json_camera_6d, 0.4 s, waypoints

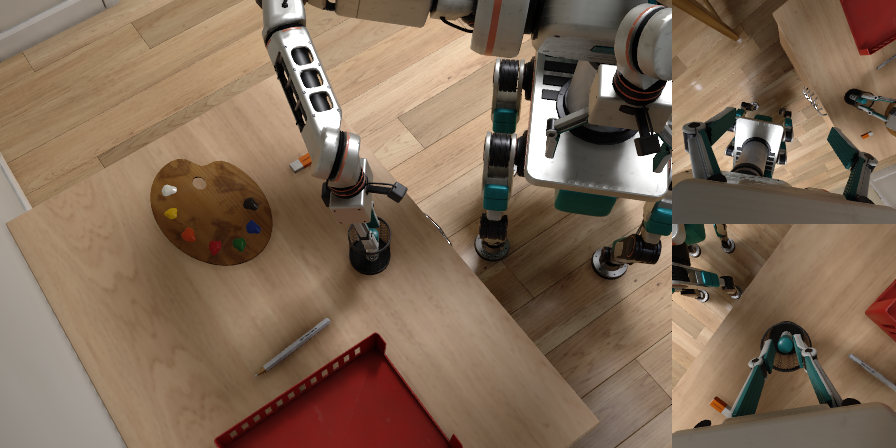R 65 14 1506, 25 47 85, -7 88 -47, 33. L 399 -97 1204, 4 47 88, -98 -15 12, 144. Camera 1442, -4 -47 -88
{"right": {"position": [0.065, 0.014, 1.506], "rotation": [0.965, -0.054, -0.256, -0.075, 0.881, -0.468], "gripper": 0.033}, "left": {"position": [0.399, -0.097, 1.204], "rotation": [-0.188, 0.870, -0.455, -0.981, -0.147, 0.123], "gripper": 0.144}}

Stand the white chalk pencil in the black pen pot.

{"right": {"position": [0.063, 0.007, 1.489], "rotation": [0.967, -0.055, -0.249, -0.071, 0.880, -0.470], "gripper": 0.033}, "left": {"position": [0.399, -0.097, 1.205], "rotation": [-0.188, 0.871, -0.455, -0.981, -0.147, 0.123], "gripper": 0.144}}
